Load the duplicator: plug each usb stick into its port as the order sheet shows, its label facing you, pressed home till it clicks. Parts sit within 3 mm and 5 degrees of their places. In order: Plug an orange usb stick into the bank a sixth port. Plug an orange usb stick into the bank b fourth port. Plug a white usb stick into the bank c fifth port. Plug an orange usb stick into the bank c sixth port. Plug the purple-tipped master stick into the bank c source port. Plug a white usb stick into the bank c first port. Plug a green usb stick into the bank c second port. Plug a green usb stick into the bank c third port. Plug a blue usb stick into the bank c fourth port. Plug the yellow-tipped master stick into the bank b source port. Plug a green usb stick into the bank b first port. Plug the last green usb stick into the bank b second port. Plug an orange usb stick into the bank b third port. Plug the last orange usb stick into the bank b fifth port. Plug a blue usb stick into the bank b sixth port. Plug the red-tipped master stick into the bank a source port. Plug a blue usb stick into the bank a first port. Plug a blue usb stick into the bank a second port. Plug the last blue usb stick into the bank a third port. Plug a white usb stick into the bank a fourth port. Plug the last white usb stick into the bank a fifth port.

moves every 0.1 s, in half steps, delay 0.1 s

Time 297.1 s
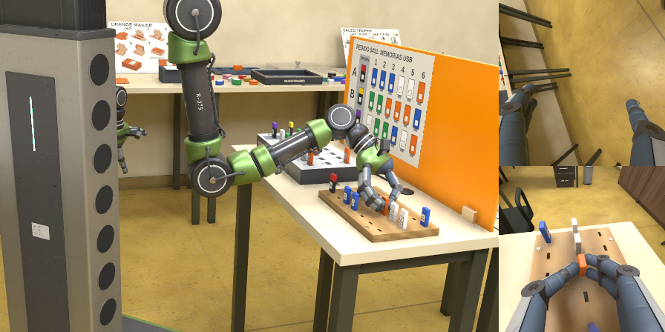C518 R582617543509563422402490481005t500489644i512511646m488511646e481611565 L407642704527569567474572436126t500575645i512426647m488426647e365612600

R499468499
R499446499t500506498
R499430499
R499416501
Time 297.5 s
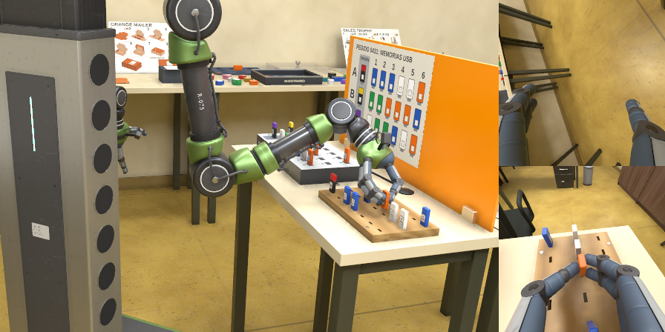C518 R582612543509562422402490481005t500489644i512511646m488511646e482611566 L407642704527569567474572436126t500575645i512426647m488426647e365612600

R496416510
R486428537
R475448571
R464468602
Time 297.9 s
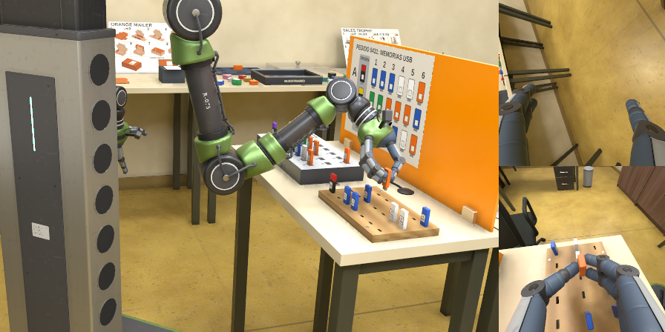C518 R581599546509563423402490480005t500489645i512511646m488511646e488610567 L407642704527569567474572436126t500575645i512426647m488426647e365612600

R457484621
R454492632
R453496636
R452498638
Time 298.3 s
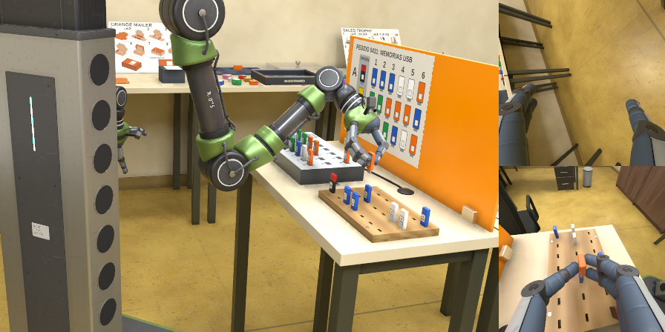C518 R575597565510562422402491480005t500489645i512511646m488511646e489609572 L407642704527569567474572436126t500575645i512426647m488426647e365612600

R452498638
R452498638500500500500
R452498638
R453498636
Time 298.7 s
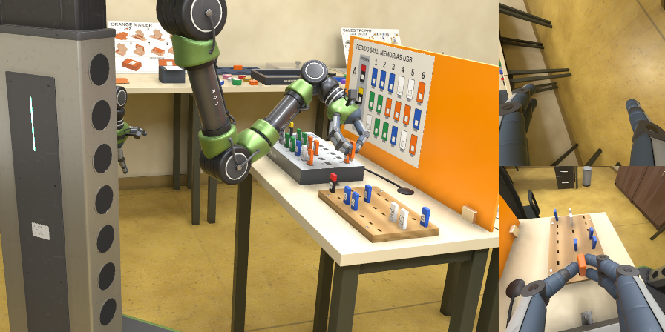C518 R568596587510562422402491480005t500489645i512511646m488511646e490608579 L407642704527569567474572436126t500575645i512426647m488426647e365612600

R454498635
R456498628
R457500618
R463506604
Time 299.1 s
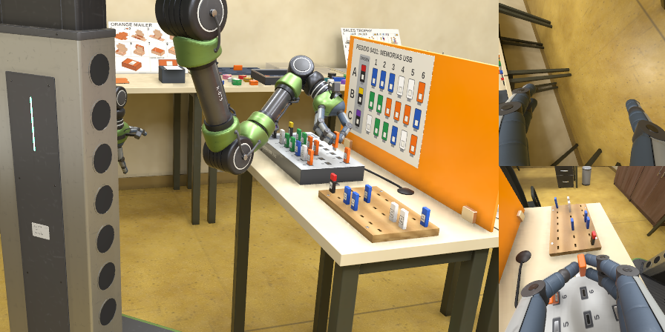C518 R561596608510562422402491480005t500489645i512511646m488511646e491605589 L407642704527569567474572436126t500575645i512426647m488426647e365612600

R468514587
R478528560
R488538535
R493540516
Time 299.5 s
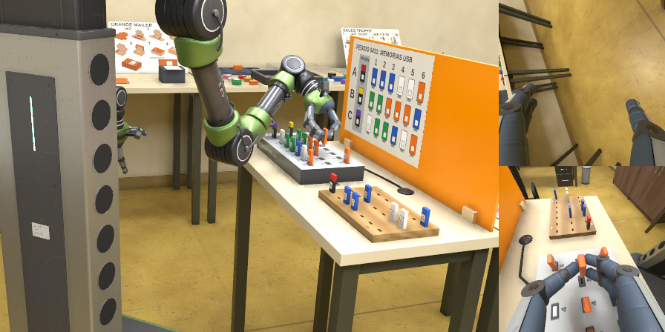C518 R556599622510562422402491480005t500489645i512511646m488511646e492602597 L407642704527569567474572436126t500575645i512426647m488426647e365612600

R497532506
R497520500
R499510499
hold
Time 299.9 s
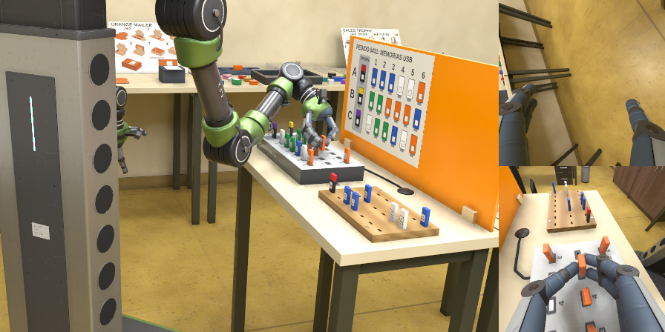C518 R556604623510562422402490480005t500489645i512511646m488511646e491603597 L407642704527569567474572436126t500575645i512426647m488426647e365612600

hold
hold
R500508494501498496500t500509497i500492497m500493498
R500518492501498493500t500517492i500486494m500487495
R500522492501498493500t500523487i500480490m500481491
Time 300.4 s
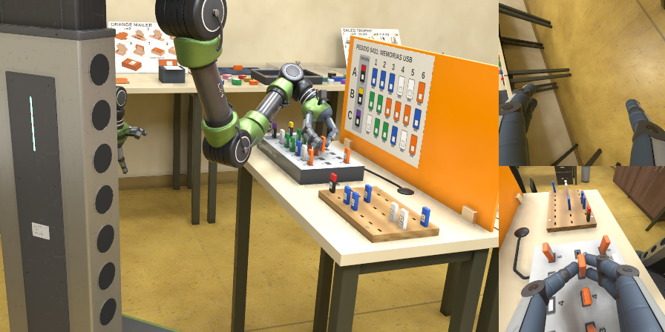C518 R556605623510562422402491480005t500489645i512510646m488511646e490603596 L407642704527569567474572436126t500575645i512426647m488426647e365612600

R500518494t500523487
R500516497i500480490m500481491
R499516499
R499520499
